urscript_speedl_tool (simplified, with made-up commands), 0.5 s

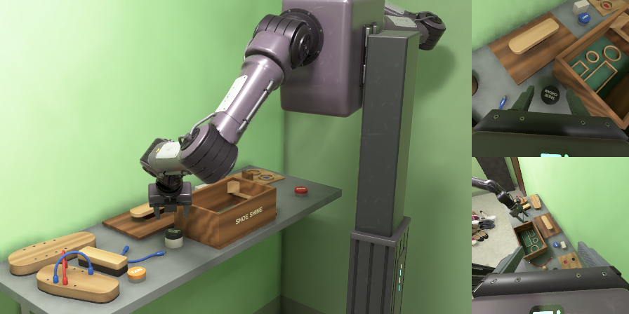R 123 240 1793, -69 68 -25, -43 -12 89, 110. L -179 633 1454, -5 82 57, 99 -1 10, 65. Base. Camera 729, 0 31 95, 100 0 0

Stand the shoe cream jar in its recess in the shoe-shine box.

right: speedl(in_tool([-0.001, 0.000, 0.000, 0.00, 0.00, 0.00]), a=5)
right: rq_move(0)
left: speedl(in_tool([-0.025, 0.005, 0.039, 0.01, -0.02, 0.03]), a=5)
left: rq_move(105)
set_base([0.000, 0.000, 0.000])
